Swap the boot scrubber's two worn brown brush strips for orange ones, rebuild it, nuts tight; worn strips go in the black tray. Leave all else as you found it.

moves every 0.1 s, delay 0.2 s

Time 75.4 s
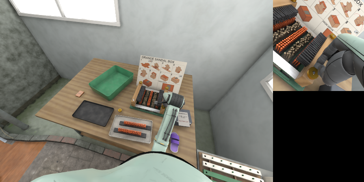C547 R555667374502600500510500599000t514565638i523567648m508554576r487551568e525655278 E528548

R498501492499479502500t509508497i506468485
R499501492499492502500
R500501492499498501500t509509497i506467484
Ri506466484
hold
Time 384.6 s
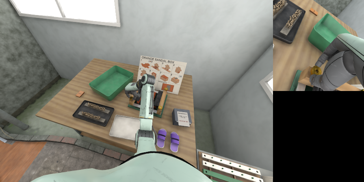C547 R492667394500600500414500551012t520534648i521576650m508554576r487551568e514644304 E528548

hold
R500500500500502499500
R500500500500516499500
R500500500500532500500
R500499500500538500500
R500500500500538500500
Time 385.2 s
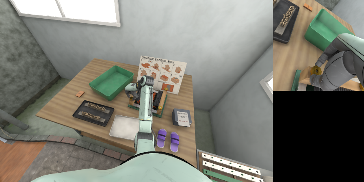C547 R492667394500600500429500571011t520534648i521576650m508554576r487551568e513647299 E528548

R500500500501537500500
R500500500501536500500
R500500500500535499500
R500500500500535499500
R500500500500536500500
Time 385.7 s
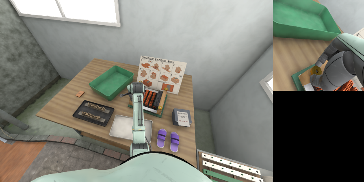C547 R492667394500600500485500599011t520535648i521576650m508554576r487551568e507652291 E528548

R500500500500537500500
R500500500500537499500
R500500500500537499500
R500500500500539499500
R500500500499537499500
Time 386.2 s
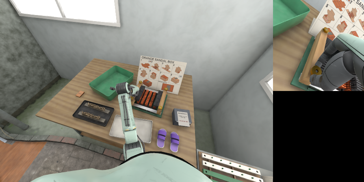C547 R492667394499600501552500586011t520535648i521576650m508554576r487551568e500651291 E528548

R499500500499523499500
hold
R500499500500501500500
hold
R500500500t502511498i501489497
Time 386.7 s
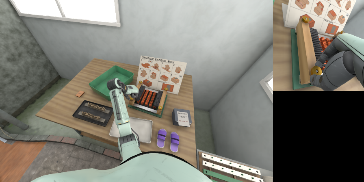C547 R492667394501600501583499556011t520535648i521576650m508554576r487551568e493646298 E528548

R501500500t500504499i500496499
R502500501t500499500i500501500
R503501502
R503501504500499500500i500501500
R501500513500492500500t500501500i500502500
R500500522500485500500t501500499i500504500
R507501524500482500500t502501499i500504500
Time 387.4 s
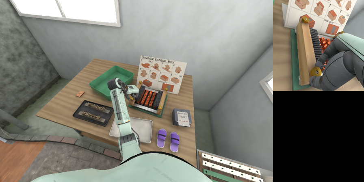C547 R493667395500600501582499557016t519530649i521577650m508554576r487551568e494646299 E528548

R515501520500481500500
R520499508501481500500t499505499
R521499495501481500500t496505499
R512500483500481500500t493502499
R500501477500481500500t493498500
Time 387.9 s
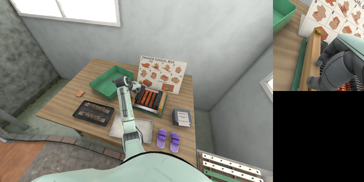C547 R497667404500600500560500580020t526529648i521581650m508554576r487551568e499646300 E528548

R486501480500480500500t495494501
R477501487500480500500t498492502
R473501498500481501500t501492502
R474501508500481501500t505495501
R481500517500481500500t506499501
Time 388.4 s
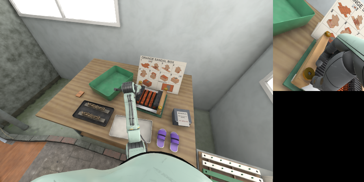C547 R494667396501600500524500597019t513529648i521581650m508554576r487551568e502651291 E528548

R490500523500483500500t506503500
R505499522500489501500t504506500
R518499516t501508499
R526499505t497508499
R527500493501500500500t491506499
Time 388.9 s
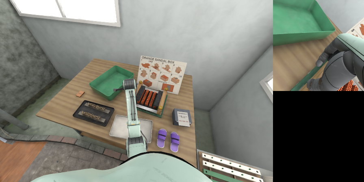C547 R489667404500600499497501600025t528523649i521581650m508554576r487551568e504647299 E528548

R518500481t489499500
R505501475t491494500
R491501478t494491501
R481501485t497490501
R478502496t502492502
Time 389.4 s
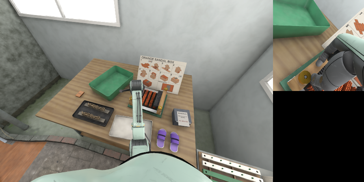C547 R496667399500600501497499600014t516535647i521581650m508554576r487551568e506651292 E528548

R478501507t505495501
R485500517t507500501
R494499523t507504500
R507499522t504508500
R519500517t501510499
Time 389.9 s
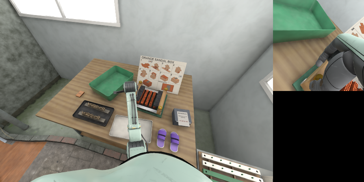C547 R487668400500600500497500600029t519520649i521581650m508554576r487551568e503649296 E528548

R526500505t497509499
R527500492t491507499
R518500481t490499500
R505501476t492494501
R491501478t495491501
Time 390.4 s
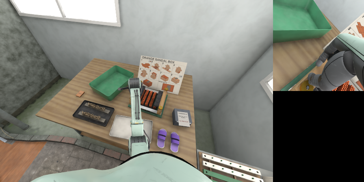C547 R495667404500600500497500600012t525537647i521581650m508554576r487551568e506648297 E528548

R481501485t498490501
R478501497t502493501
R478500508t506496501
R484500518t506500501
R491500525t506505500
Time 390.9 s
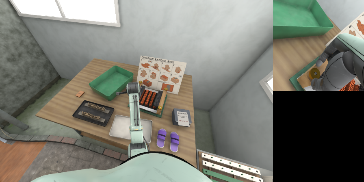C547 R491668396500600500497500600023t513526648i521581650m508554576r487551568e505652291 E528548

R507500525t503508499
R521500519t501507499
R528499503t499505499
R528499488i500501500m500500501r500500501
R515500478t498499501i500502500m500499503r500499502
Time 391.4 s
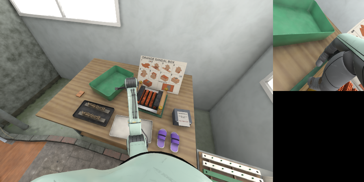C547 R492668407500600500497500600020t522529648i521581650m508554576r487551568e506647299 E528548

R500500475t498498501i499502500m500499504r500499503
R487500479t499498501
R480501486t501495501
R477501497t504497501
R478500509t505500500
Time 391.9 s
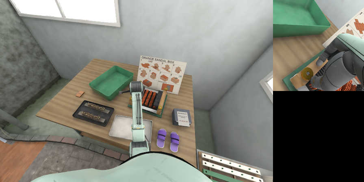C547 R495667397500600501497499600018t516531648i520583650m508553580r487550570e506651292 E528548

R484500519t504502500
R490500523t503504500
R497500516t501505499
Rt499503500r500500501
Rm500500503r500499505
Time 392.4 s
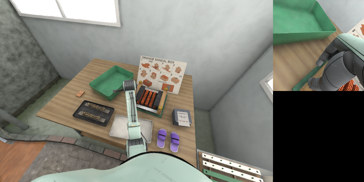C547 R486668402500600500497500600022t521527649i520583650m508553580r487550571e503649296 E528548

Rt498501500r500499506
Rr500499506
R498500501t499500500m500500503r500499504
R497500500500499500500r500499503
R495500492500493500500m500500503
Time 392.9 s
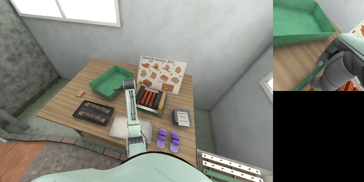C547 R486668404500600500497500600019t520530649i520583650m508553583r487549577e502648297 E528548

R494500482500485500500m500500503
R499500477500476500500
R505500477500470500500m499500503
R512500482500467500500
R517500489499466501500m500500502
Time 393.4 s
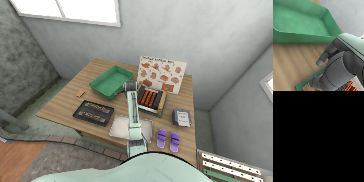C547 R484668397501600500475500597019t519530649i520583650m508553587r487548579e505650293 E528548

R517500499500466502500
R515500506502468503500m500500501
R510500506501480502500
R504500502500494501500
hold
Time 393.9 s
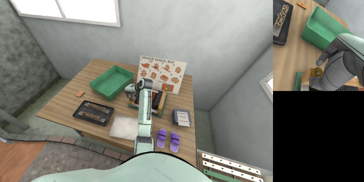C547 R491668393498600502423497563019t519529649i520583650m508552589r487548579e513647299 E528548

hold
Rt500502500i500497500
Rt500505500i500494500
R500500500t500505500
R499500499t500505500i501494500
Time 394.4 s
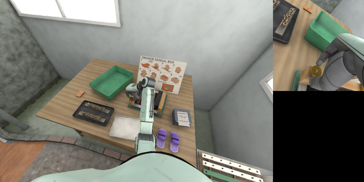C547 R492668394497600502419496559019t519530649i520583650m508552589r487548579e515646300 E528548

Rt500505500
Rt501506498i501492498
Rt502519494i503479493m500500497r500501497
Rt504531488i505468487m500500496r500500496
Rt504534487i506466485
R500499500500505500500t505534487m500500496r500500497
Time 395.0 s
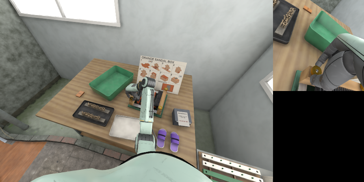C547 R492668394497600502420497559011t519535648i521577650m508552589r487548579e514646300 E528548

R500499500500512500500m500500496r500500497
R500499499500518500500m500500496r500500497
R499499499500521500500m500500496r500501497
R500499499501524500500t508534487i504466485m500500496r500501497
R500499500501527500500
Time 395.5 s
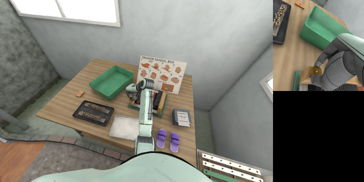C547 R492668394498600502433497575009t516536648i523576650m508553582r487549573e512650295 E528548

R500499500500528499500t510534487m500500497r500501497
R501499500500527499500
R501499500501527500500t512534487m500501498r500501498
R502499500501526500500i505467486r500501498
R502499499500516500500
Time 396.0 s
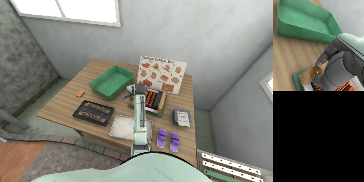C547 R492668394499600503478497597009t514536648i522575650m508553577r487550569e507653287 E528548

hold
Rt513534486
hold
R500499500500502499500
R500499500500510500500
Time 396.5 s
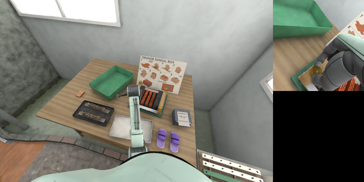C547 R492668393500600504497496600009t516536648i524575650m508554576r487551567e506654286 E528548

R500499500500517500500t514534486
R500499500500513500500
hold
Rt516535486
hold
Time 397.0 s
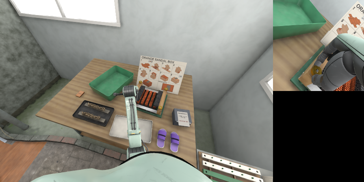C547 R492668394500600504514496599009t516536648i524575650m508554576r487551567e504654286 E528548

R500499499500503500500
R500499499500514500500
R500499500500524500500
R500499500500518499500t517535486
R500499500500508499500
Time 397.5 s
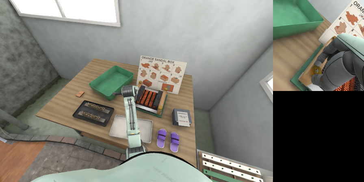C547 R492668394500600504522496597009t516536648i525576650m508554576r487551567e503653287 E528548

Rt519535485
R500499500500501500500
R500499500500504500500
R500499500500518500500t520535485
R500499500500532500500
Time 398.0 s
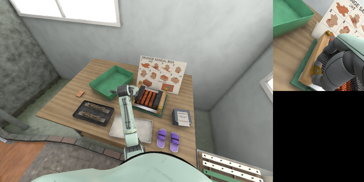C547 R492668394502600504537496593009t516536648i525575650m508554576r487551567e500653288 E528548

R500499500500527500500
R500499500500513500500
Rt509531487i503467485
Rt488513495i503469485
Rt488504501i504472487r500501500
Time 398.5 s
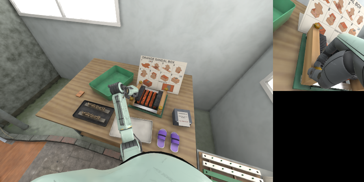C547 R492668394502600504566495575000t536556641i524571649m508554576r487551567e497650292 E528548

Rt489503500
R499499498t490504499i506472487
R501500504t490505498i506470486
R501499503499500500500
hold
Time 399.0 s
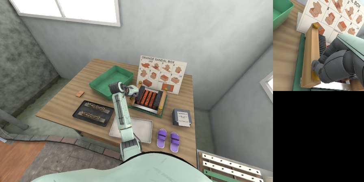C547 R492668396503600503567496574000t534565639i522565648m508554576r487552567e496649294 E528548

R499500500t485480509i499508502m500499514r500496513
R500500500500500500500t485482509i498509503
R500495500t486483508
R500489501t490489504
R501486500t492493503
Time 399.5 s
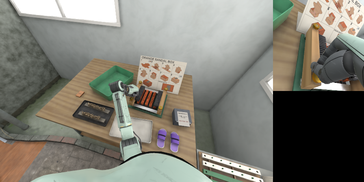C547 R493668397503600503568496574000t531558643i522569650m508552586r487548576e496649295 E528548

R501485500
R501489500t497499501
Rt499502500
R500499501t499499500i500496500
Rt501512495i503483494m500500497r500501498
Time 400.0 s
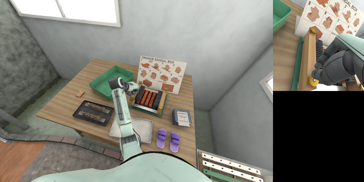C547 R492662398502600503568496574000t521548648i521572651m508553590r487548580e495647298 E528548

Rt499499500i500496499m500500499r500501500
Rt499500501i500497500
R500500500500499500500t499492502i499505501m500500501r500500501
R500497499500494500500t500490501i499507500m500500501
R500495498500487500500t500487500i499510500r500499500
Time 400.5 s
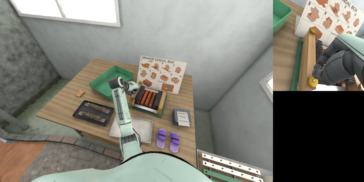C547 R492661398503600503567496574000t520549648i522567650m508553589r487549580e495646298 E528548

R500496496499477500500t500487500i499512500
R500499495499470501500t500488500i499512500
R500500495499467501500t500491500i499509500
R500500495499466501500
R500500495498467501500
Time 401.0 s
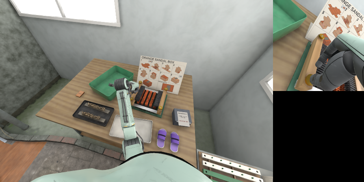C547 R492660396502600502540497592014t519533649i521580650m508553590r487548580e499649295 E528548

R500501496499469501500
R500501497499476501500
R500501498499485501500
R500500499500493501500
hold
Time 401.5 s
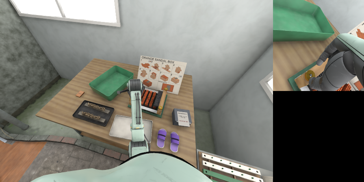C547 R492660394501600500483500599022t519528649i520584650m508553590r487548580e506650293 E528548

R500500500500500500500
hold
R500501500
R500506499
R500510498501500500500
R500512498
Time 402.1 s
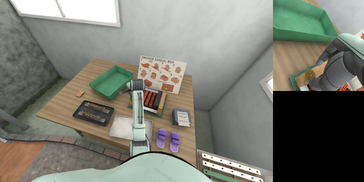C547 R492660394500600500477500597022t519528649i520584650m508553590r487548580e507650294 E528548

R501512498502500501500
R501511499
R500510499
R500505499
hold
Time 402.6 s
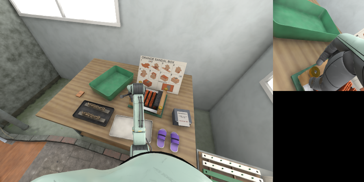C547 R492667393499600503477497597022t519528649i520584650m508553590r487548580e508653288 E528548

R500500500
hold
Rt500502500i500497500
Rt500505500i500494500
Rt500505500
Rt500505500i500494500
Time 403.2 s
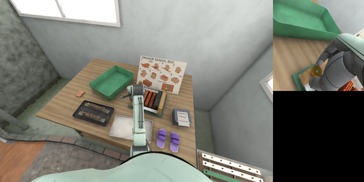C547 R492668393499600503477497597020t519529649i520583650m508553589r487548580e508653288 E528548

Rt500504500i500499500
Rt500504500
Rt500506499i501490498
Rt502519494i504477493m500500497r500500497
Rt503530489i506465487m500499496r500500496
Rt504533487i507464485
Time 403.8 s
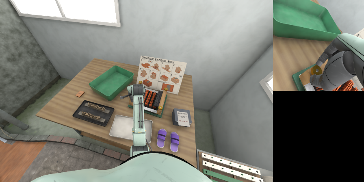C547 R492668393499600503477497597012t520535649i520579650m508553589r487548579e508653288 E528548

R500500499501502500500t503530489i504468487m500500496r500500496
R501499500501507500500t502525492i501474490m500500496
R503499500500512500500t502527490i504471488m500500496r500500497
R502499500500515500500t503530488i504468486m500500496r500501497
R504499500500518499500t505532487i506467485m500500496r500501497
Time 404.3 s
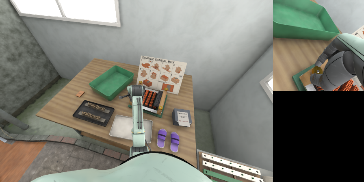C547 R492668393499600503484497599008t520537648i522576650m508552583r487548574e508653287 E528548

R504499500500519499500i506467486m500500496r500501497
R504499500500518499500t507532488m500500497r500501497
R504499500500511499500m500501498
hold
Rt511532487m500502499r500502499
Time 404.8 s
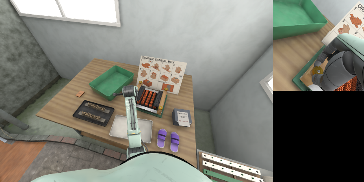C547 R492668393500600503514497599007t515537648i525574650m508552577r487550569e504654286 E528548

hold
Rt509523493i501476491r500501499
Rt502507498i499493498m500499500r500499500
Rt499500500i500501500r500498501
Rt499499500
hold
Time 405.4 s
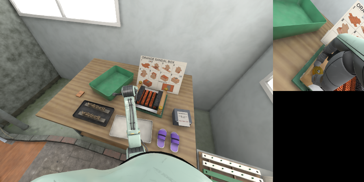C547 R492668393501600503514497599010t515536648i525576650m508553576r487551568e504653286 E528548

Rt500500499i500499500
Rt500498499i500501499
Rt501493500i498506499m500499505r500499504
Rt503491500i498508499m500499508r500499507
Rt504494501i495507500m500498509
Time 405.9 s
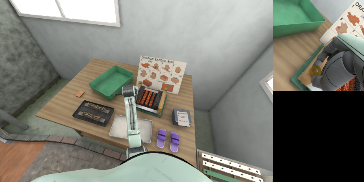C547 R492668393501600503515497599015t515532647i525580650m508553577r487549569e503654286 E528548

R499500500t503498501i496502500m500500508r500500507
R500500500
R500497500m500501503
R501487501m500501502r500500502
R503478507500497500500t500501500
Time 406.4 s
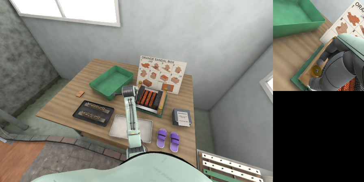C547 R492668393501600503515497599023t519527649i520586650m508552588r487549579e503653287 E528548

R510481525499489500500
R516489542499482500500
R520495549499479500500
R520498549499478501500
R518499544500480501500
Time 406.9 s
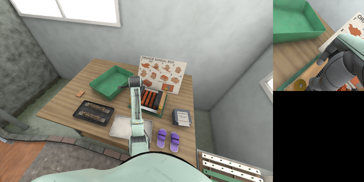C547 R497660406501600502496498600022t519528649i520585650m508552589r487549580e506648298 E528548

R516499538501483500500
R515499536501484500500
R513499533500486500500
R512499528500488500500
R510500525501489500500
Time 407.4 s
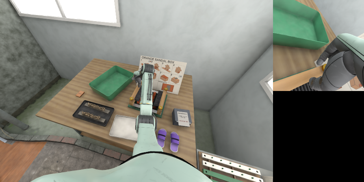C547 R506659428500600500462500592022t519528649i520585650m508552589r487549580e515631319 E528548

R509501523501490501500
R508502520500492501500
R506503515500494500500
R503503507
hold
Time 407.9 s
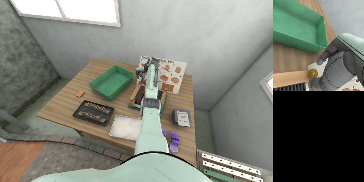C547 R511660441500600499445501584022t519528649i520585650m508552589r487549580e521613333 E528548

R500500499501500500500
hold
R500503500
R499510501501500500500
R499516500502499500500
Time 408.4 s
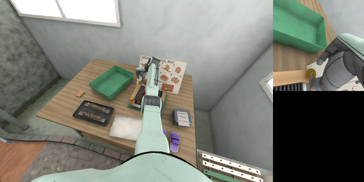C547 R511661442500600500444500583022t519528649i520585650m508552589r487549580e521610335 E528548

R500516500503499501500
R500512499503500502500
R500506499
hold
hold
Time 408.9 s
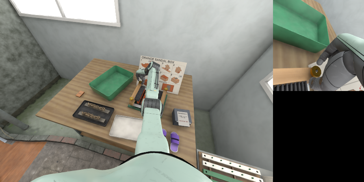C547 R511668442498600503443496582022t519528649i520585650m508552589r487549580e522613333 E528548

R500500500
Rt500503500i500498500
Rt500505500i500496500
hold
Rt500505500i500496500
Rt500504500i500496500
Rt500504500i500496500
